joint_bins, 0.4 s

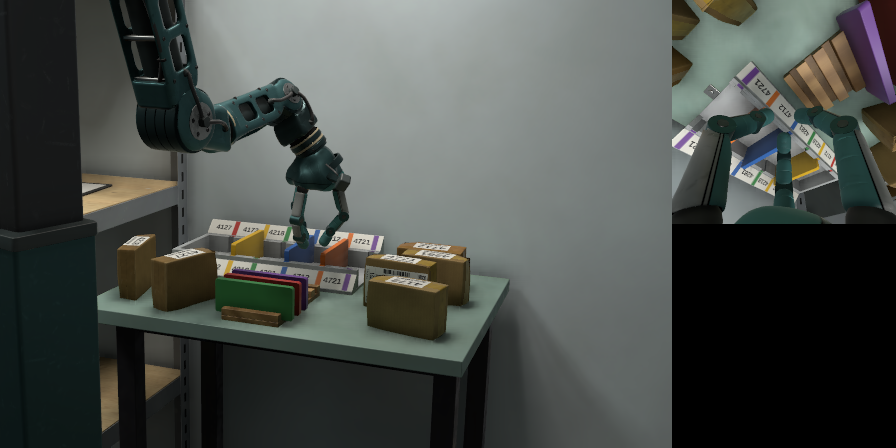R joints -7 12 88 -31 -77 -119, 492 5 97, 2 7 -100, -61 79 5, 28, tips 0 -22 153, 20 11 153, -19 11 152. Torso joints 835. Base. Camera -704 -906 455, 79 57 -22, 59 -81 2

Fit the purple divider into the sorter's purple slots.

122 111 150 111 88 177 49 128 128 128 128 128 128 128 128 128 128 128 128 128
